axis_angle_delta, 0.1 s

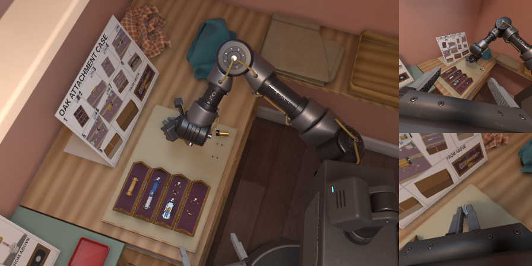R 586 -402 77, 53 -48 -70, -68 -74 0, 11. L 387 90 409, 42 -83 -37, -90 -42 -8, 110. Camera 381 379 1461, 6 -48 -88, -99 -15 2

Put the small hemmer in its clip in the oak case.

right position: -0.7 1.6 0.9; rotation: 0.07 0.08 0.99 9.6; gripper: 0.0
left position: 0.0 0.0 0.0
